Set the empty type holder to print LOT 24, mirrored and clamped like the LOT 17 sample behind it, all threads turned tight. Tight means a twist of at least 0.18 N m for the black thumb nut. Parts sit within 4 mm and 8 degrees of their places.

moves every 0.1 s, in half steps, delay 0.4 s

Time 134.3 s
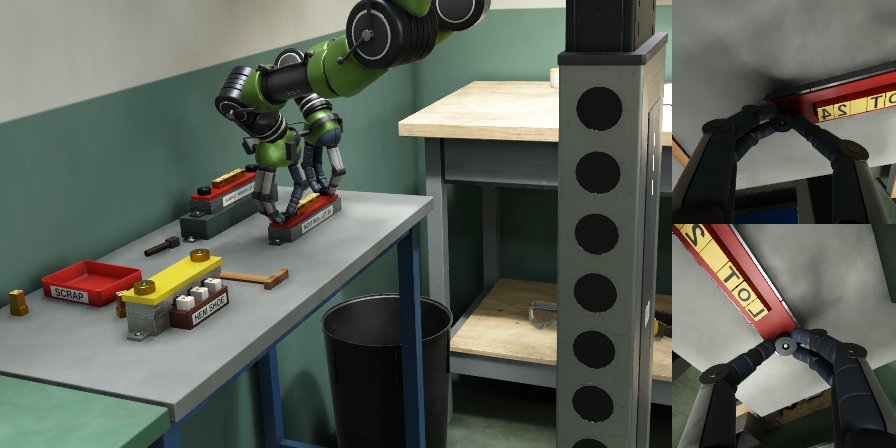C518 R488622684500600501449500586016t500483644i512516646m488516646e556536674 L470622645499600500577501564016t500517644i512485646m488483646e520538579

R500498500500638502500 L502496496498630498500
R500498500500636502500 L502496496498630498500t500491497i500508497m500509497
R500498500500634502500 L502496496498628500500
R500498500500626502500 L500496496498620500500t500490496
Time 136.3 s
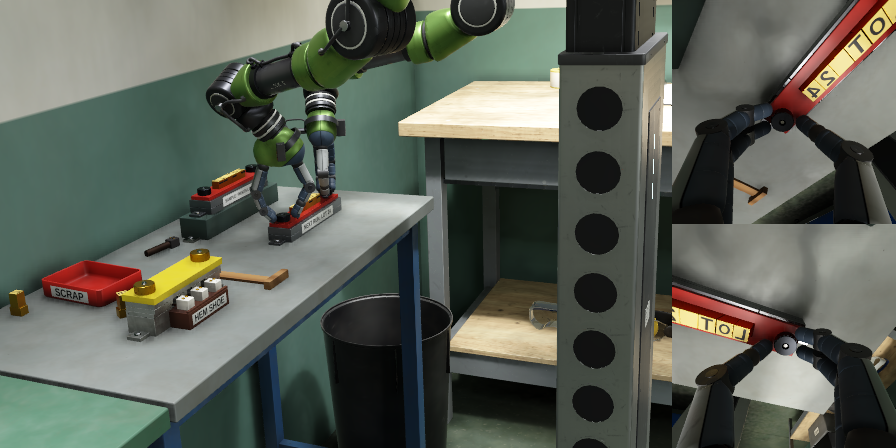C518 R488622684500600501492499600025t500479645i512521646m488521646e565538673 L470622645499600500597501526026t500522645i512479647m488479647e512535587

Rt500509496i500493497m500494497 Lt500489495i500508497m500510496
Rt500515494i500488495m500489496 L504498500500494502500t500485494i500511496m500513495
Ri500487495m500489496 Lt500487495i500511496m500513495
Rm500488496 Li500511496m500514495
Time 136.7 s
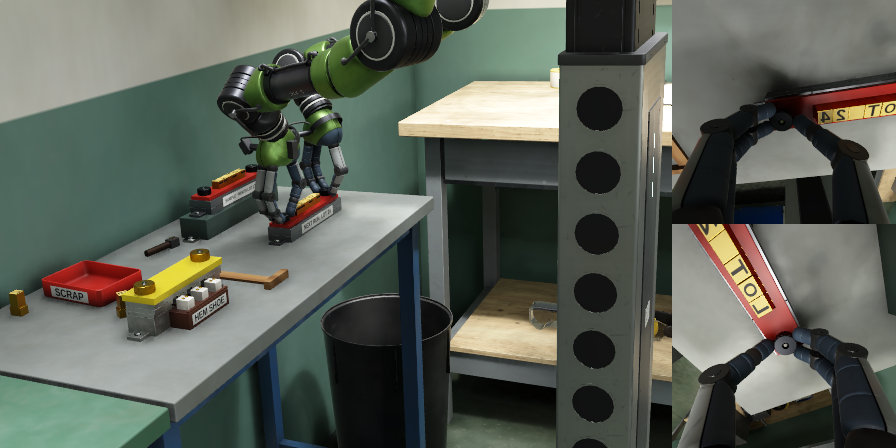C518 R488622684500600500430500572020t500481645i512518647m488517647e555536674 L470621645500600500560500580020t500519645i512482647m488481647e521538578

Rt500513495 L502498498i500512496
R502498500500518500500 L502498498500516500500
R500498500502558500500 L504500498500556500500
R500498498502598500500 L504500498498594500500
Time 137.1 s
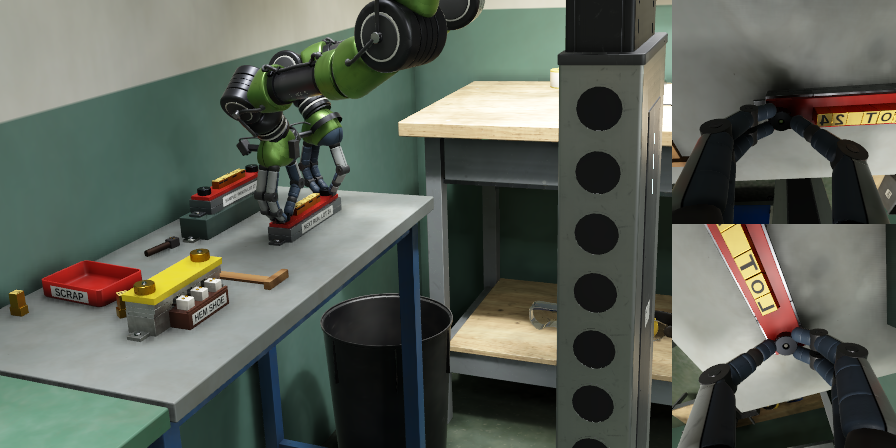C518 R488622684500600500426501567016t500483644i512517646m488516646e553535674 L470622645500600500556500583016t500516643i512483646m488482646e523539577

R500498498502624500500 L504498498498618500500
R500498498500634502500 L504498496498626500500
R500498500498636502500 L502498496500628498500
R500498500498636502500 L502498496500630498500
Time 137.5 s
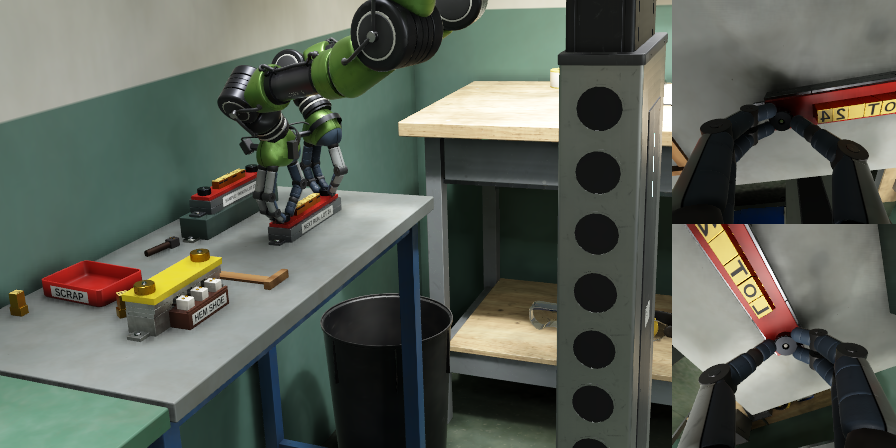C518 R488622684500600500439500580016t500483644i512516646m488516646e554536675 L470622645499600500569500572015t500516644i512484646m488483646e521538578

R500498500500636502500 L502498496498630498500
R500498500500638500500 L502498496498630500500
R500498500500638502500 L500498496498628500500
R500498500500634502500 L500498496498626500500
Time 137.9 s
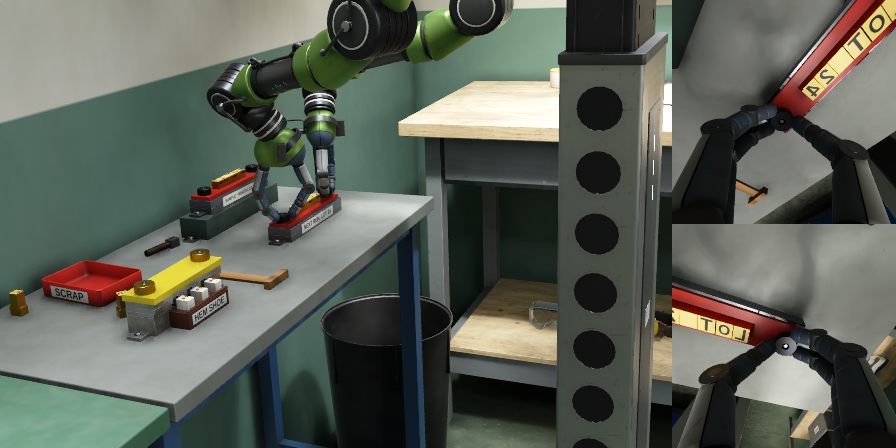C518 R488622684501600501512499599016t500483644i512516646m488516646e565538673 L470622645499600500600501507016t500516644i512484646m488483646e513535587

R500498500502624502500 L500498498498616500500
R500498500502612502500t500512495i500490496m500490496 L500498498498606500500t500488496i500510496m500511496
R500498500502558502500t500506498i500495498m500495498 L500498498498556500500t500495498i500505498m500505498
R502498498502490502500t500499500i500501500m500501500 L502498498500492500500t500501500i500499500m500499500
